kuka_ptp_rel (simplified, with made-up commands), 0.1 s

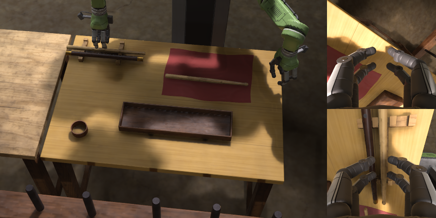R joints 47 -37 44 91 155 109 -82, 317 -390 62, 22 0 -97, -97 -1 -22, 24, tips 18 -20 147, 18 20 146, -18 20 146, -18 -20 147. L joints 23 -18 53 65 136 126 -34, 432 349 89, 0 0 -100, 83 56 0, 22, tips 18 19 147, 18 -19 146, -18 -19 147, -18 19 147. Torso joints 749. Base. Camera 1654 54 1589, -56 -8 -83, -13 99 -1

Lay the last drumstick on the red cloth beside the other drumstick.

R: PTP_REL {A1 0.03, A2 0.41, A3 -0.52, A4 -0.45, A5 0.38, A6 -0.77, A7 0.26}
L: GRIP(22.2)
